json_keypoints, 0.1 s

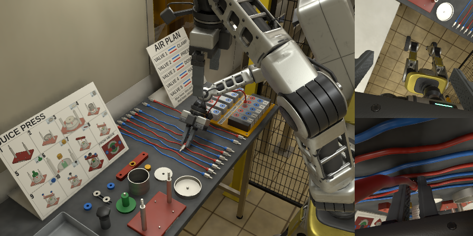R 531 -185 24, 15 62 -77, -97 23 0, 13. L 361 181 563, 0 0 -100, 0 -100 0, 110. Base. Camera 183 828 952, 28 -75 -60, -93 -36 0
{"right": {"points": [513.4, -259.1, 116.1, 547.3, -188.7, 23.5, 515.7, -181.1, 23.5]}, "left": {"points": [360.9, 181.5, 683.4, 361.0, 116.5, 563.4, 360.8, 246.5, 563.4]}, "base": [0.0, 0.0, 0.000]}

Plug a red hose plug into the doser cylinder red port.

{"right": {"points": [517.6, -263.6, 152.4, 543.8, -197.7, 55.1, 524.4, -193.0, 55.1]}, "left": {"points": [360.7, 181.6, 683.5, 360.9, 116.5, 563.5, 360.7, 246.5, 563.5]}, "base": [0.0, 0.1, 0.000]}
